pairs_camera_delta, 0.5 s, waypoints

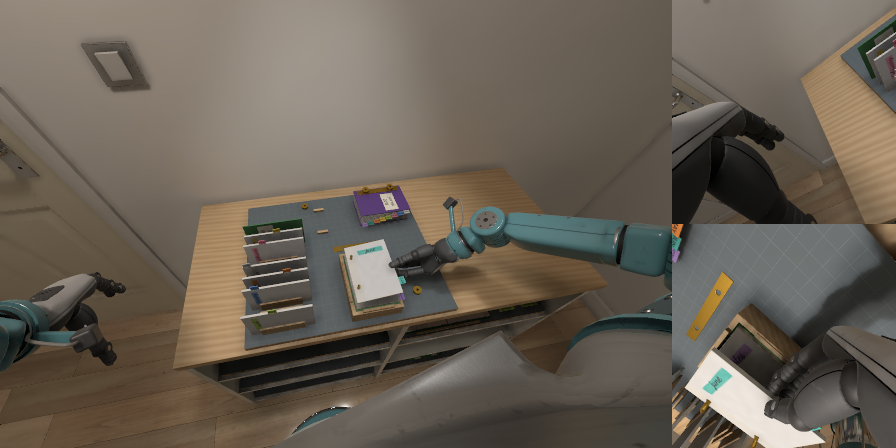R 139 100 639, -98 20 -2, 11 63 77, 0, tips 15 40 124, 24 54 126, 7 55 125. L -357 154 429, 0 64 77, 39 71 -59, 96, tips 15 12 123, 21 -106 124, 4 -106 125. Base. Head -23 50. Camera 664, 0 -64 -77

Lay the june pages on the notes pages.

R: position x=+0 y=+10 z=+12 rotation rx=+0.6 ry=+2.6 rz=-2.2 thumb thumb_x=+1 thumb_y=+12 thumb_z=-5 index index_x=-1 index_y=-6 index_z=-3 middle middle_x=-1 middle_y=-6 middle_z=-3 | base forward=+0 left=+0 turn_left=+0.0 | head pan=+0.1 tilt=+0.0
